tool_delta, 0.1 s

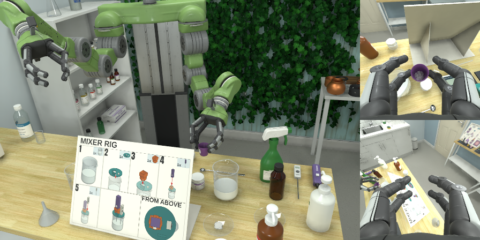R -357 251 772, 54 57 -62, -76 0 -66, 35, tips 18 -26 147, 18 25 147, -18 26 147, -18 -26 147. L 38 568 877, -44 57 -69, -85 -1 53, 50, tips 18 33 146, 18 -33 147, -18 -24 149, -18 24 149. Base. Camera 769, -3 47 88, 100 7 0

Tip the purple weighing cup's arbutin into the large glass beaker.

R500500500500500500499t500500500i500500500m500500500r500500500 L487451491516500490501t500500500i500500500m500504499r500496499 B500500500
